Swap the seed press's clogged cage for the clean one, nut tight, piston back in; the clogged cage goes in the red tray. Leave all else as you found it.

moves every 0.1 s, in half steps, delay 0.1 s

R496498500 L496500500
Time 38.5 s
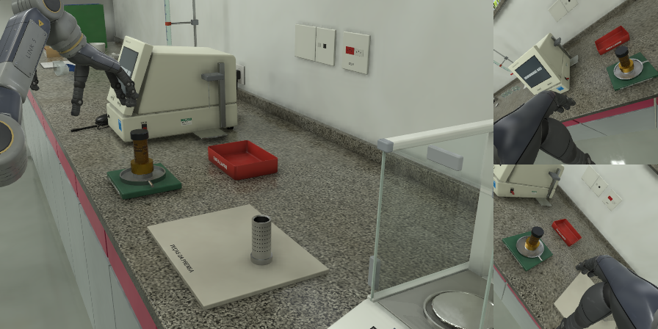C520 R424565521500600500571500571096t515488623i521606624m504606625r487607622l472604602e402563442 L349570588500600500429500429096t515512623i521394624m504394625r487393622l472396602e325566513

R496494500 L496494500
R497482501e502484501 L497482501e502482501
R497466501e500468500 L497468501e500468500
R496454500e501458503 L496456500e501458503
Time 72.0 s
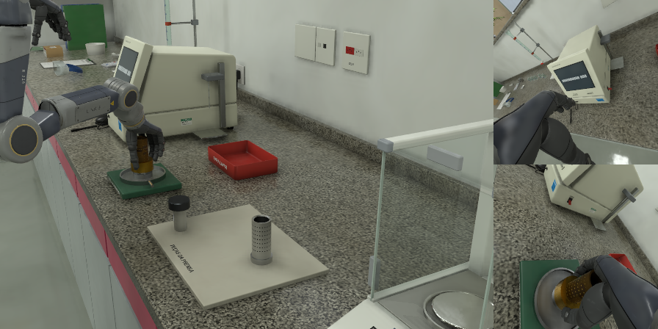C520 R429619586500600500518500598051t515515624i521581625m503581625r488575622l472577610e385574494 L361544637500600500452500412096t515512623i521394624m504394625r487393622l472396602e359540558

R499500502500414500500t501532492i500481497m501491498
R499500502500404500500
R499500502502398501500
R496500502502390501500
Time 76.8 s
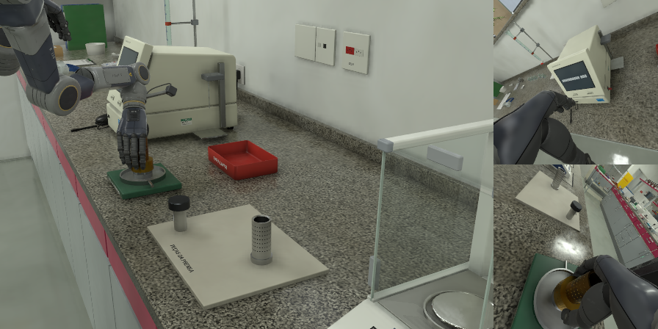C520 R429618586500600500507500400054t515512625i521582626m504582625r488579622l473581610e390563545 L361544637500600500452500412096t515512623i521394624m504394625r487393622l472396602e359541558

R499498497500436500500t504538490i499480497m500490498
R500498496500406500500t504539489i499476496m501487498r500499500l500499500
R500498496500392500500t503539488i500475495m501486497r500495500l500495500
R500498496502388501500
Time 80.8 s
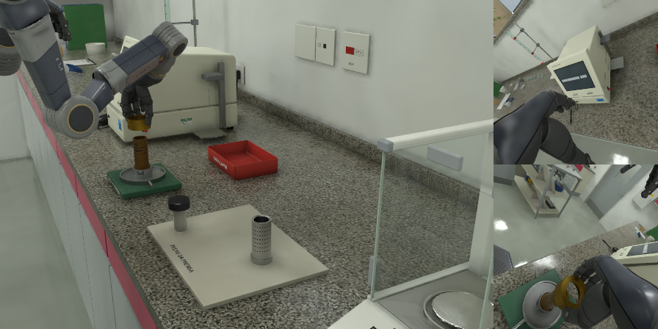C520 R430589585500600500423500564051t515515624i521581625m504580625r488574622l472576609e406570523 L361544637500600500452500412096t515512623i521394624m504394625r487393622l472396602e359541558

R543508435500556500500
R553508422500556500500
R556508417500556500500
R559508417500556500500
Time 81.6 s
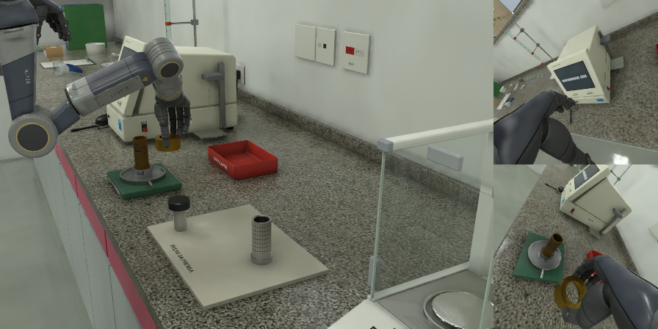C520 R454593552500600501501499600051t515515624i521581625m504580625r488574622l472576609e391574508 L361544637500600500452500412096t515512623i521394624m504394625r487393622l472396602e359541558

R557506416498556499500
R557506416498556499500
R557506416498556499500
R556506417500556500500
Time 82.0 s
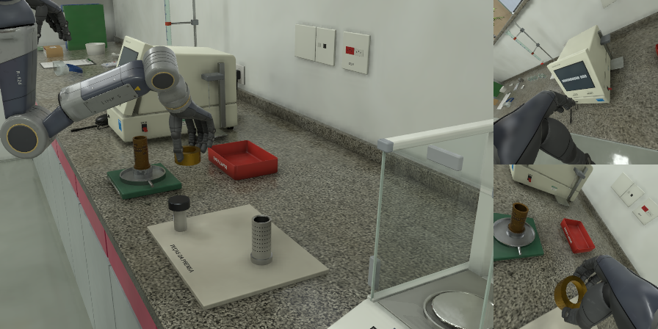C520 R468595533500600500543500590051t515515624i521581625m504580625r488574622l472576609e390575507 L361544637500600500452500412096t515512623i521394624m504394625r487393622l472396602e359541558

R556506417500556500500
R558506418498556499500
R558506418498556499500
R556506417498556499500
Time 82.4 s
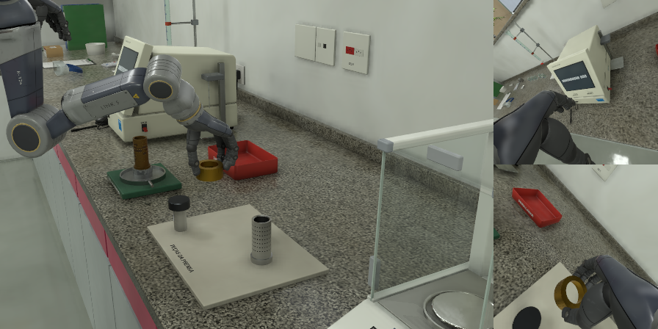C520 R481598514499600500578500563051t515515624i521581625m504580625r488574622l472576609e393574509 L361544637500600500452500412096t515512623i521394624m504394625r487393622l472396602e359541558

R558506418498556499500
R558504418498556499500
R559504417498556499500
R556506422498556499500
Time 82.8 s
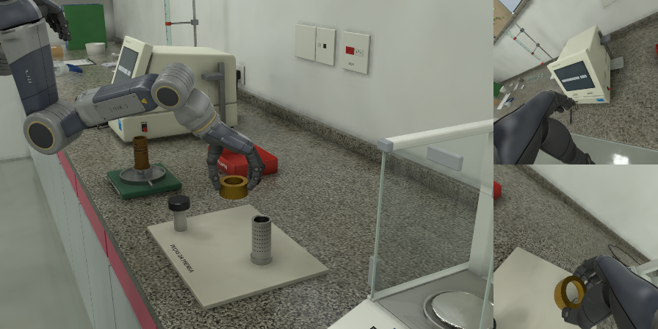C520 R494600496499600500597501524051t515515624i521581625m504580625r488574622l472576609e401573511 L361544637500600500452500412096t515512623i521394624m504394625r487393622l472396602e359541559

R553506427498556499500
R542504441499548497500
R526502462499536497500
R513500482498522499500
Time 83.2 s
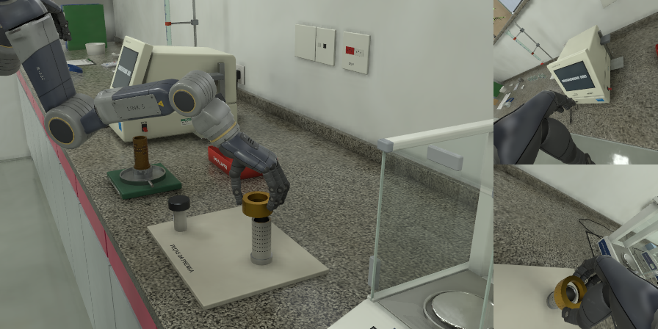C520 R505602481500600501599500485051t515515624i521581625m504581625r488574622l472576609e411571513 L361544637500600500452500412096t515512623i521394624m504394625r487393622l472396602e359541559

R503496495
hold
Rt503529494m500490498
hold
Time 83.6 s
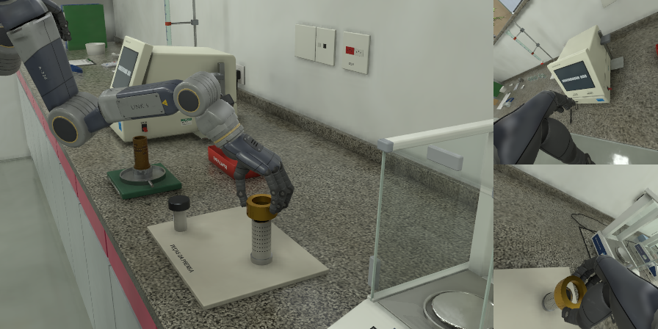C520 R507602479500600500598500479051t515515624i521581625m504581625r488574622l472576609e412570513 L361544637500600500452500412096t515512623i521394624m504394625r487393622l472396602e359541559

hold
R497508498498500499500
R497520498
R496522500497500501500
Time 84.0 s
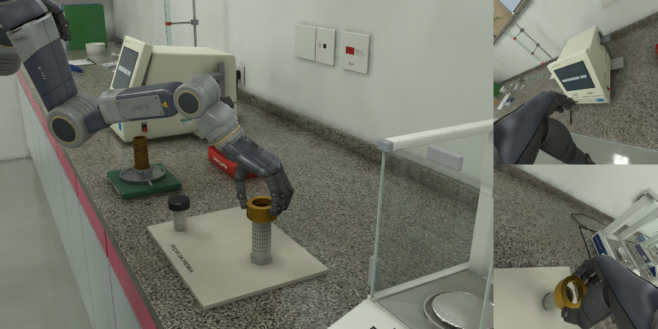C520 R507604479500600499598500479051t515515625i521581625m504580625r488574622l472576609e412570513 L361544637500600500452500412096t515512623i521394624m504394625r487393622l472396602e359541559

R496518500
R496514500498500499500
R497510498
R498508499
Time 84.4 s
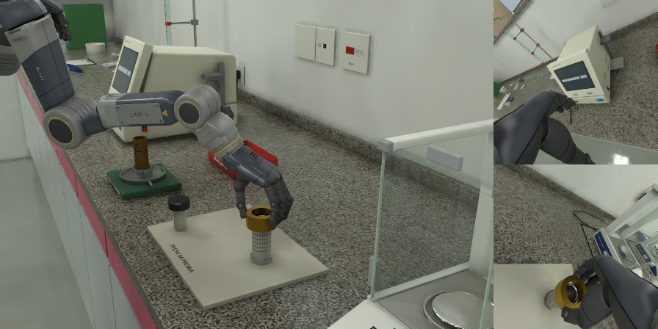C520 R506608479500600498598500479051t515515625i521581625m504580625r488574622l472576609e410571513 L361544637500600500452500412096t515512623i521394624m504394625r487393622l472396602e359541559

R496506500
R496502500
hold
hold
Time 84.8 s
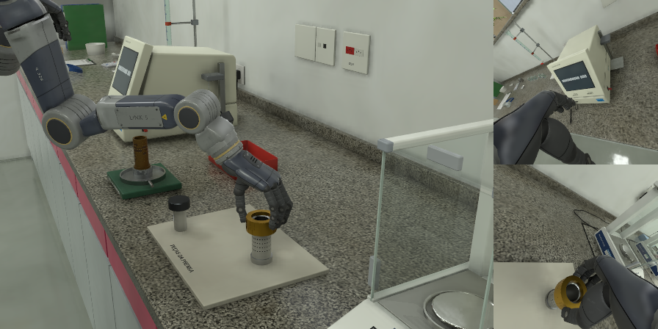C520 R506610479500600498598500479051t515515625i521581625m504580625r488574622l472576609e409571513 L361544637500600500452500412096t515512623i521394624m504394625r487393622l472396602e359541559

R498496499
hold
R497506498
R496524500t502530493i500482498
R496544500
R497556501
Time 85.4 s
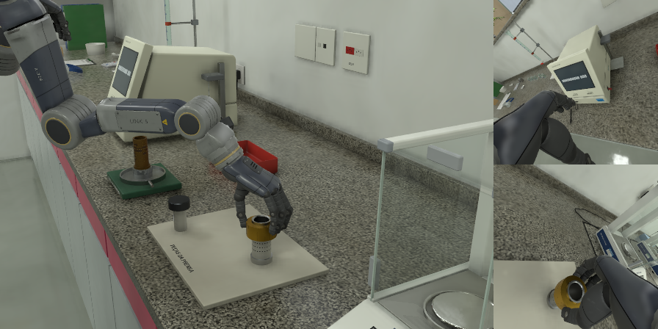C520 R506614479500600498598500479051t515515625i521582625m504580625r488574622l472576609e409571513 L361544637500600500452500412096t515512623i521394624m504394625r487393622l472396602e359541559

R497552498i499481497
R497538498
R497526498
R496518500
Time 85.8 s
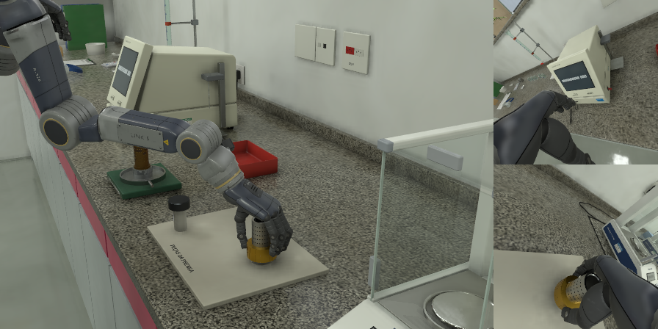C520 R506625479500600498598500479051t515515625i521582626m504581625r488574622l472576609e408572512 L361544637500600500452500412096t515512623i521394624m504394625r487393622l472396602e359541559

R496510500t501516498i499490499m500495499
R497502501t500501500i500500501m500499500
Rt500499500i500502500m500501500r500502500l500502500
Rt500498500i500502500m500503500r500503500l500503500
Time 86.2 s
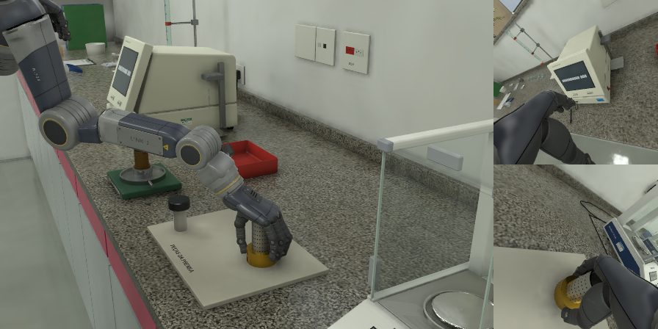C520 R506627479500600498598499479054t515513625i521583626m504581626r488574622l472576609e408572512 L361544637500600500452500412096t515512623i521394624m504394625r487393622l472396602e359541559

Rt500497500i500503500m500504500r500505500l500505500
R498500499t500490500i500507500m500508500r500512500l500510500
Rt500492500m500505500r500512500l500510500
Rt500495500i500502500
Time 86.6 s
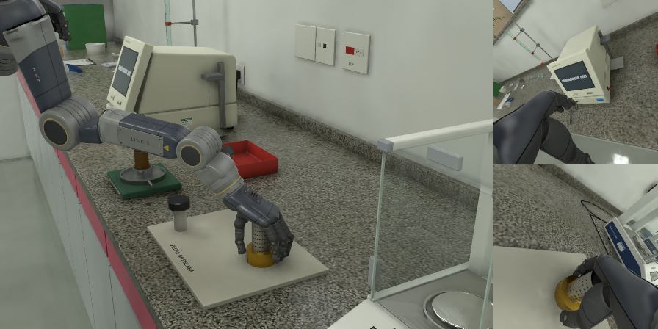C520 R506628479500600498598500479067t515507625i521589626m504588626r488584622l472586610e408572512 L361544637500600500452500412096t515512623i521394624m504394625r487393622l472396602e359541559

Rt500500499i500499500l500503499
Rt500501500
hold
hold
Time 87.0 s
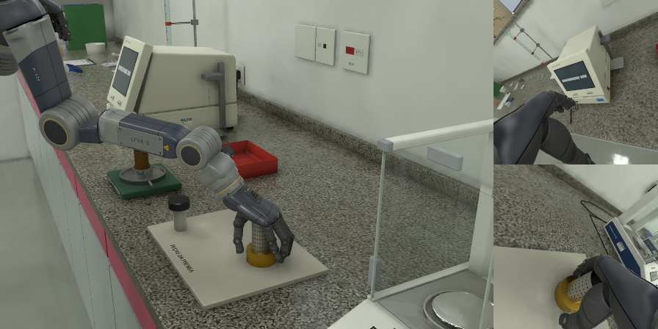C520 R506628479500600498598499479069t515505624i521589626m504589625r488589622l473588610e408572512 L361544637500600500452500412096t515512623i521394624m504394625r487393622l472396602e359541559

R497484498500492500500l500503499
R497466498500486500500
R498440499500484500500
R498418499501482498500
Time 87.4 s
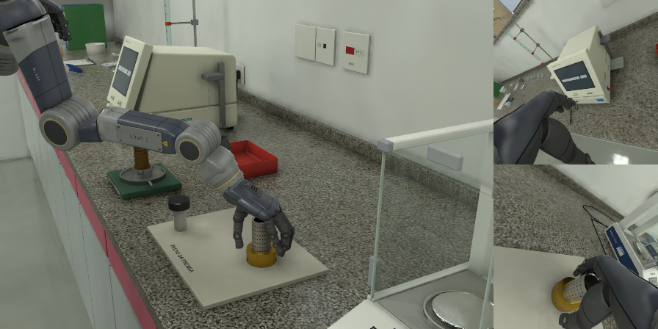C520 R506623479500600498599500486069t515505625i521589626m504589625r488589622l473588609e408572512 L361544637500600500452500412096t515512623i521394624m504394625r487393622l472396602e359541559

R497406501501480498500
R496404502502480501500
R487408513502480501500
R475418529500480500500t500503500i500498500m500496500r500496500l499498500
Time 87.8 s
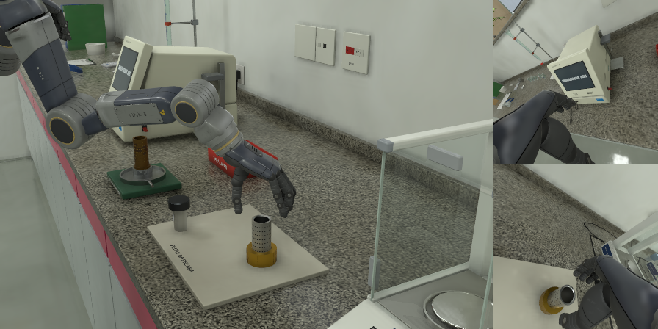C520 R506602480501600498600499501069t515505625i521589626m504589625r488589622l473588609e412570511 L361544637500600500452500412096t515512623i521394624m504394625r487393622l472396602e359541559

R459442550500480500500t500504500i500492500m500495500
R448468569502482501500i500497500m500495500r500495500l499499499
R440488578502482501500t500503500i500498500m500496500r500496500
R436498583502480501500t500503500i500498500l499503498
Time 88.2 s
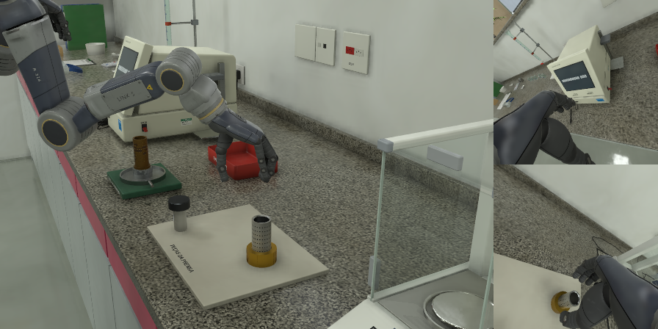C520 R497592492501600498599499515060t515509625i521584626m504584626r488584622l473583611e408572512 L361544637500600500452500412096t515512623i521394624m504394625r487393622l472396602e359541559

R435502582502480501500t500499500i500501500m500499500l499501498
R438502581502480501500t500508499i500496499m500497499
R438502581502480501500t500502500i500498500m500499500l500504498
R438502581500482500500t500508500i500496500m500497500l500501499
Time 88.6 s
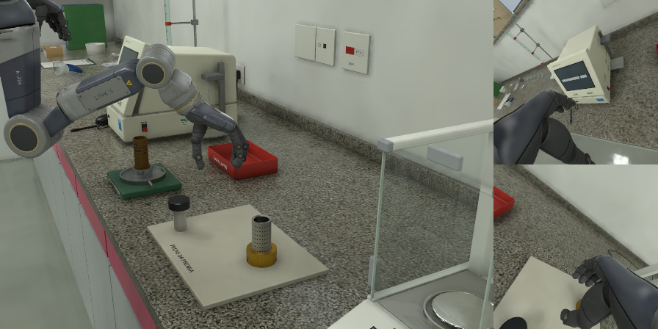C520 R483592511501600499595499531053t515513624i521582625m504581625r488582622l472583609e391574508 L361544637500600500452500412096t515512623i521394624m504394625r487393622l472396602e359541558

R436502583500482500500t500498500i499500500m500501500
R436502583502480501500i500501500l500498500
R438502581502480501500
R438502581502480501500
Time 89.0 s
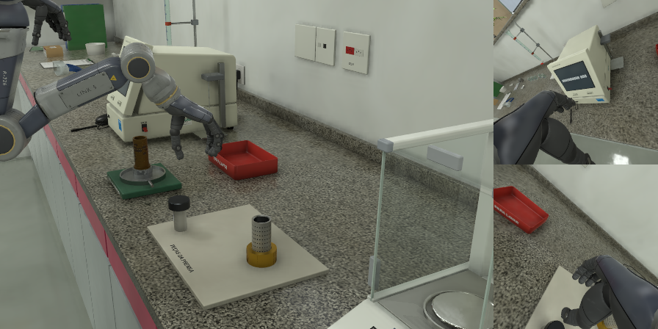C520 R469593530501600499590500544053t515513624i521581626m504581625r488582622l472584609e379574501 L361544637500600500452500412096t515512623i521394624m504394625r487393622l472396602e359541558

R438502581502480501500
R438502581502482501500
R438502581500482500500
R438502581500480500500
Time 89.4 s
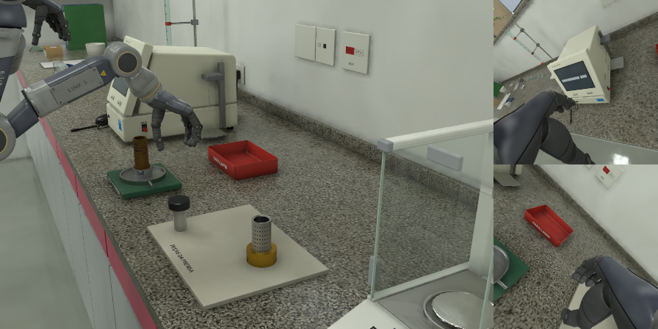C520 R456594548501600500582500557054t515512624i521581626m504581625r488582622l472584609e375573495 L361544637500600500452500412096t515512623i521394624m504394625r487393622l472396602e359541558

R436502583502480501500
R436502583502480501500
R438500581500480500500
R439502580500480500500
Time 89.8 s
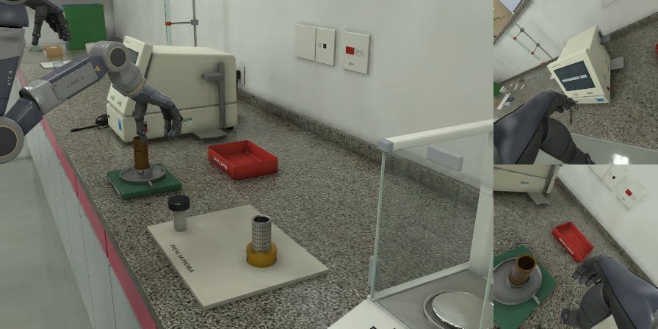C520 R442594567501600500572500569054t515512624i521581626m504581625r488582622l472584609e377573493 L361544637500600500452500412096t515512623i521394624m504394625r487393622l472396602e359541558

R441502576502482501500
R445500569502482501500
R459500550500482500500
R476502530500484500500
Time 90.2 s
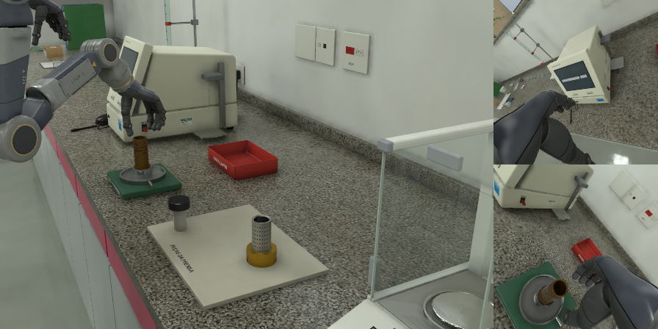C520 R430595583500600500562500579054t515512624i521581626m504581625r488582622l472584609e383574496 L361544637500600500452500412096t515512623i521394624m504394625r487393622l472396602e359541558

R487502513502490501500
hold
R499498497
hold
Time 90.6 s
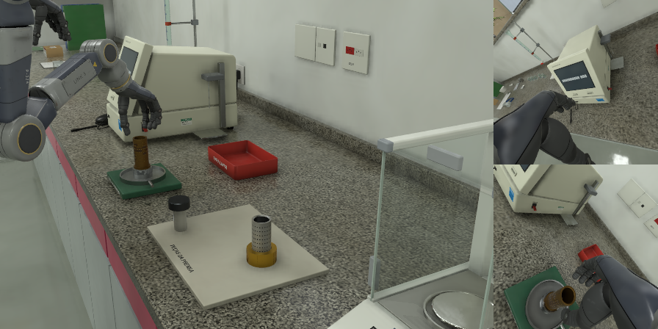C520 R428595586500600500557500582054t515512624i521581626m504581625r488582622l472584609e385574498 L361544637500600500452500412096t515512623i521394624m504394625r487393622l472396602e359541558

hold
hold
R498512499
R498528499t500504500i500496500m500496500r500496500l500495500
R498540499t500512500i500488500m500488500r500488500l500487500
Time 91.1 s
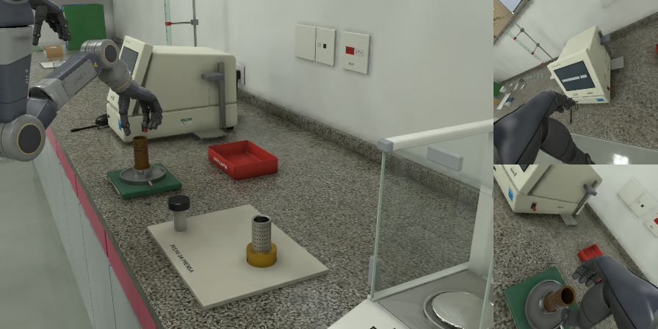C520 R428596586500600500557500582054t515512624i521581626m504581625r488582622l472584609e385574498 L361544637500600500452500412096t515512623i521394624m504394625r487393622l472396602e359541558

R498544499t500512500i500488500m500488500r500488500l500487500
R498536499t500511500i500494500m500490500r500489500l500495500
R497526498t500503500i500495500m501500500l500496500
R498514496t501511497i500491498m501497499r500495500l500496500
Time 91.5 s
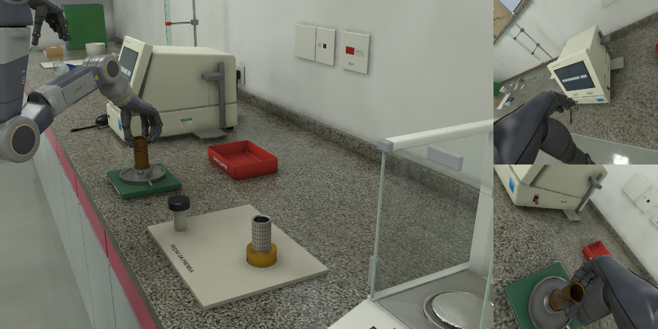C520 R428605586500600500557500582033t515523625i521571626m504571626r488569622l472571609e383574495 L361544637500600500452500412096t515512623i521394624m504394625r487393622l472396602e359541558

Rt502525491i499484495m501493497
Rt503534487i499480493m500489496
Rt503532488
R498500499t502526492i499483495m500489497r500498500l500498500
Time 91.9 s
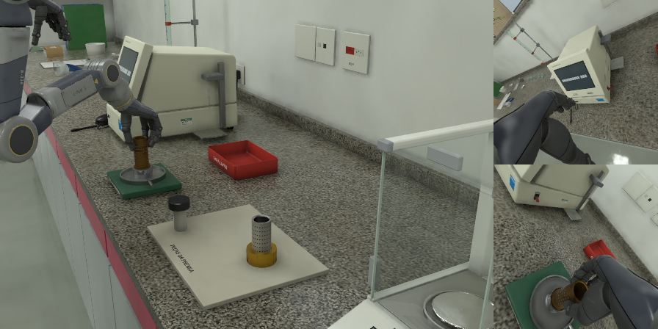C520 R428607586500600500557500582029t516525624i521569625m504571625r488565622l472567609e383574495 L361544637500600500452500412096t515512623i521394624m504394625r487393622l472396602e359541558

Rt502524493i499484496
R498498499t502526491i499483495
R498488499500502500500t503530489i499481494m501489497
R498472499500504500500t503529490i498482495
R499448502500504500500t502526491i498483495
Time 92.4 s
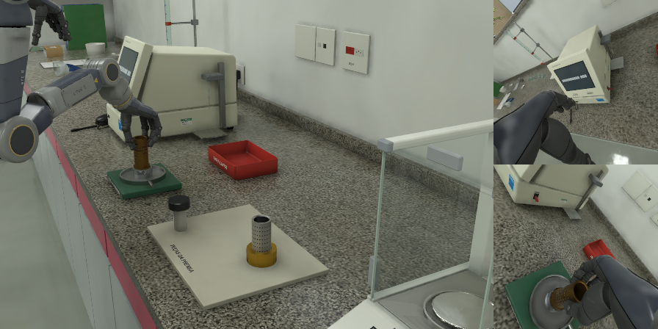C520 R428606586500600500558500582029t515525624i522569625m504571625r488563622l472565609e383574495 L361544637500600500452500412096t515512623i521394624m504394625r487393622l472396602e359541558

R500436500500504500500t503529489i499481494
R511446505t503532488i499480494m501488496
R526468511500504500500t503533487i499479493m501487495
R550490522500504500500t503532488
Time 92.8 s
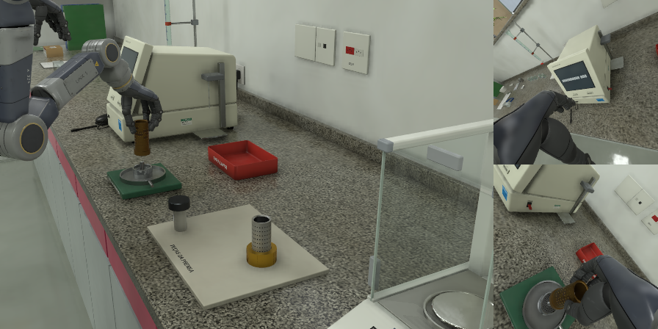C520 R430595587500600500560500580029t515526624i522569626m504571626r488563622l472565609e386574499 L361544637500600500452500412096t515512623i521394624m504394625r487393622l472396602e359541558

R568504531500504500500t503531488
R581508536500504500500t503530489i499480494
R587510538501504498500t503529489i499481494m500488496
R587508538501504498500t503528490i498482494
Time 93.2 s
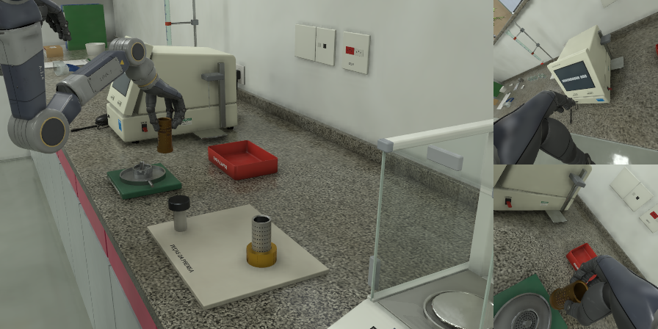C520 R446596595499600499562501578029t515525624i522568626m504571625r488563622l472565609e393574510 L361544637500600500452500412096t515512623i521394624m504394625r487393622l472396602e359541558

R585508537501504498500t503527491i498483495m500489496
R585506537501504498500
R587508538501504498500
R587508538501504498500t502526491
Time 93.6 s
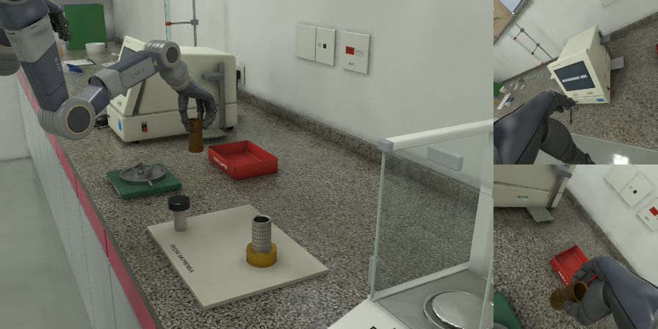C520 R466599603499600499565501576029t516525624i522569626m503571625r488563622l472565609e404571522 L361544637500600500452500412096t515512623i521394624m504394625r487393622l472396602e359541558

R585508537501504498500i499483495
R581508536501506498500
R571506533t502527491i499482495
R549506524501504498500
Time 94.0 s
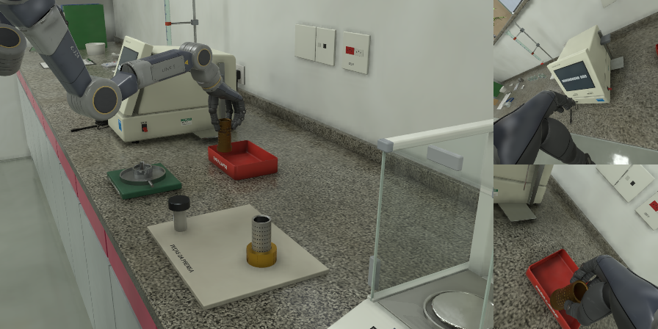C520 R486602612499600499567501574029t516525624i522569626m503571625r488563622l472565609e416563533 L361544637500600500452500412096t515512623i521394624m504394625r487393622l472396602e359541558

R528504512
R510502504502502497500
R500496500
hold
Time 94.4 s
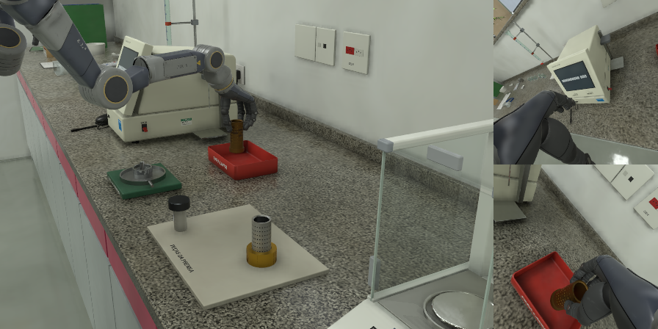C520 R492604614500600500569500573029t515525624i522568626m503571625r488563622l472565609e421558538 L361544637500600500452500412096t515512623i521394624m504394625r487393622l472396602e359541558

hold
Rt502526491i498483494m501489496
hold
R496508500
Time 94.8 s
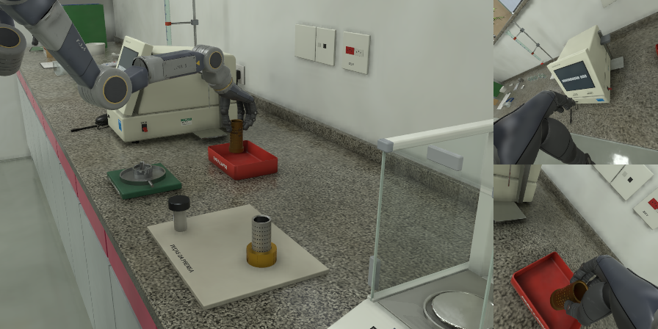C520 R492603614500600500569500573029t515525624i521568626m503570625r488563622l472565609e421558538 L361544637500600500452500412096t515512623i521394624m504394625r487393622l472396602e359541558

R496528500t503527491i499482495
R496544500t503529490m501488496
R496546500499500497500i499481494
R496538500
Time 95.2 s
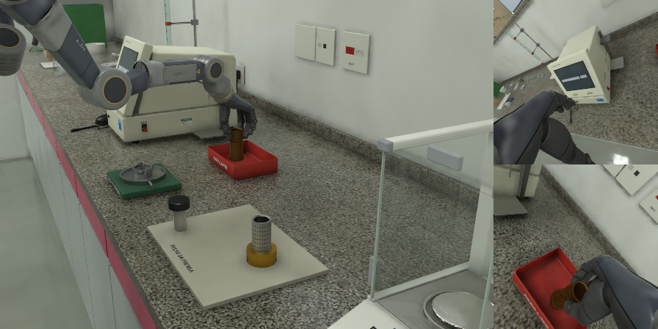C520 R492611615500600500569500573029t516525624i521569626m504570625r488563622l472565609e421558537 L361544637500600500452500412096t515512623i521394624m504394625r487393622l472396602e359541558

R496524500t502528490i500482494
R497512498t501515496i500491498m501494498
R497502498501500498500t500501500i499500500m500499500
Rt500499500i499502500m500502500r500502500l500502500
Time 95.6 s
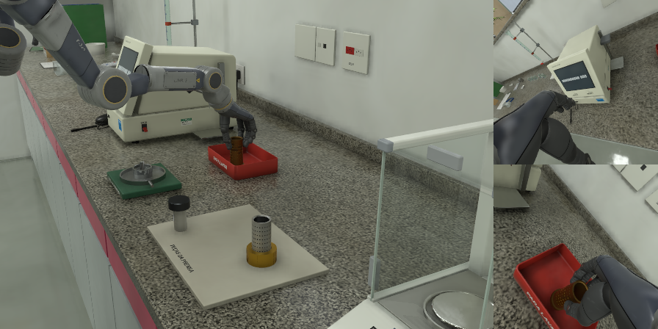C520 R492617615501600500569499573030t515524624i521569626m504571625r488563622l472565609e421558538 L361544637500600500452500412096t515512623i521394624m504394625r487393622l472396602e359541558

Rt500498500i500503500m500503500r500503500l500503500
Rt500497500i500503500m500504500r500505500l500505500
Rt500492500i500507500m500507500r500511500l500512500
Rr500511500l500511500
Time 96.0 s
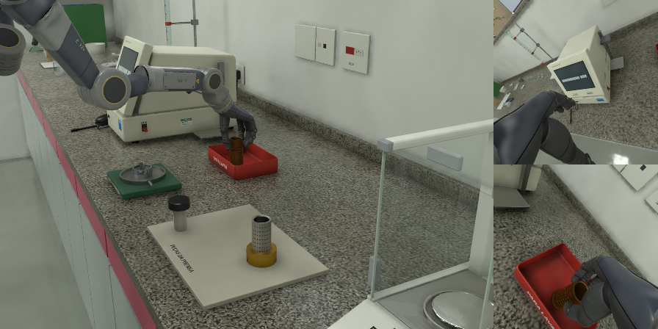C520 R491617615502600500569499573038t515521624i521573626m504575626r488567622l472570609e421559538 L361544637500600500452500412096t515512623i521394624m504394625r487393622l472396602e359541558

Rm500502500r500509500l500508500
Rt500499500
hold
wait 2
R498484499500506500500t500497500i500503499m500503499r500504500l500504500
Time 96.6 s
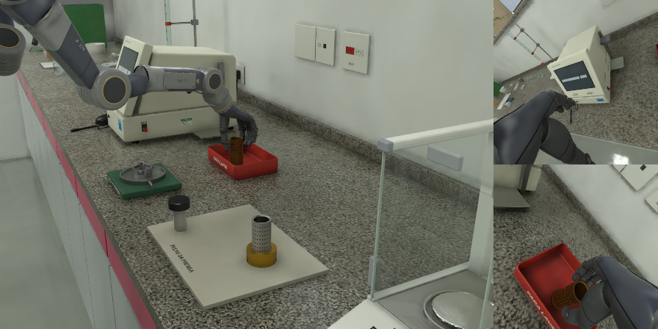C520 R491617615501600500569499573048t515515624i521578626m504578626r488578622l472580609e421559537 L361544637500600500452500412096t515512623i521394624m504394625r487393622l472396602e359541558

R498466499500512500500
R498442496500512500500i500502500m500503500
R496426491500512500500
R499436471500514500500
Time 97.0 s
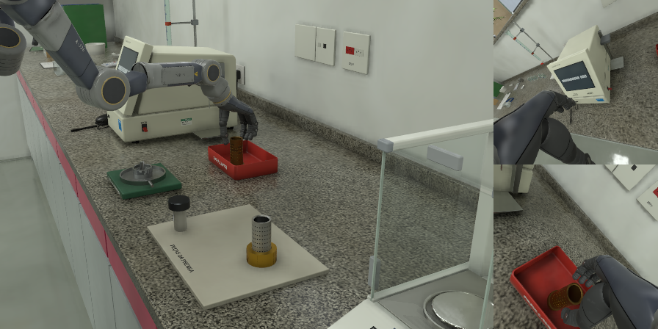C520 R492610615501600500573499568053t515513624i521581625m504581625r488582622l472584609e420559538 L361544637500600500452500412096t515512623i521394624m504394625r487393622l472396602e359541558

R502460447500514500500
R507480422499512502500
R508494404499512502500
R507502398500514500500
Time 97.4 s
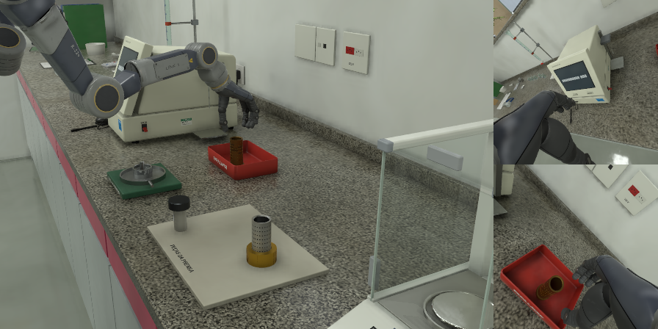C520 R493600604501600500580499560054t515513624i521581625m504582625r488582622l472584609e417563533 L361544637500600500452500412096t515512623i521394624m504394625r487393622l472396602e359541558

R508502397500514500500
R510502398500512500500
R510502398499512502500
R508502397499514502500
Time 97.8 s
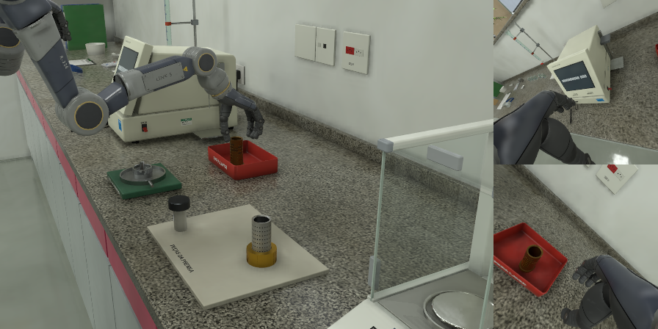C520 R495601581501600500586499552054t515513624i521581626m504582625r488582622l472584609e411569523 L361544637500600500452500412096t515512623i521394624m504394625r487393622l472396602e359541558

R508502397500514500500
R508500397498514499500
R507500398498512499500
R509502399500512500500
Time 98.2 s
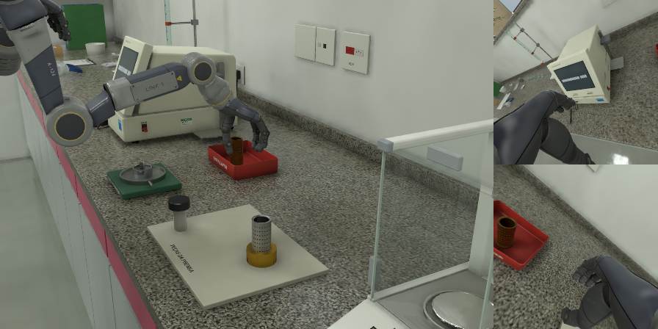C520 R498602558501600500591499542054t515513624i521581626m504582625r488582622l472584609e405572516 L361544637500600500452500412096t515512623i521394624m504394625r487393622l472396602e359541558

R510502398499514502500
R508502397499514502500
R510500398500514500500
R508500397500514500500
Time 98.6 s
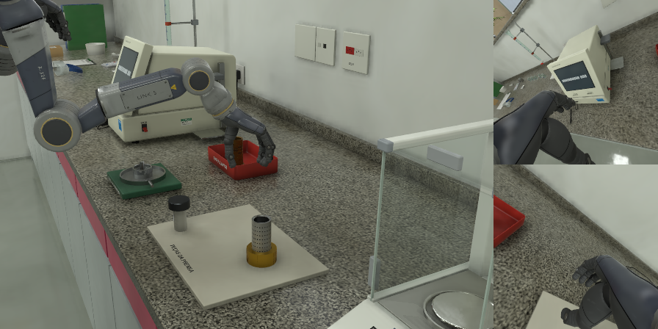C520 R500602535500600500594500533054t515513624i521581626m504582625r488582622l472584609e403573512 L361544637500600500452500412096t515512623i521394624m504394625r487393622l472396602e359541558

R507500398500512500500
R507500398500512500500
R510502398500514500500
R510502398500514500500
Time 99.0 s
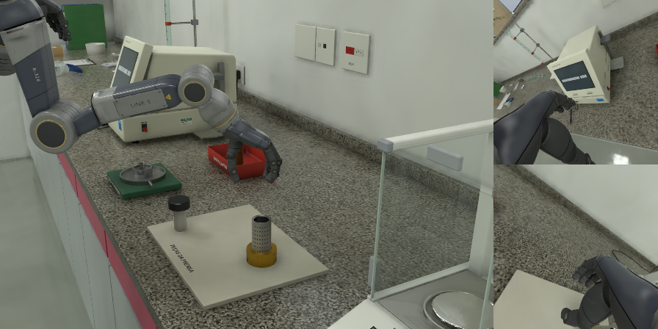C520 R503603512500600500597500523054t515513624i521581626m504582625r488582622l472584609e404573510 L361544637500600500452500412096t515512623i521394624m504394625r487393622l472396602e359541558

R509500399498514499500
R507500403498514499500
R506500412500512500500
R504500437500512500500
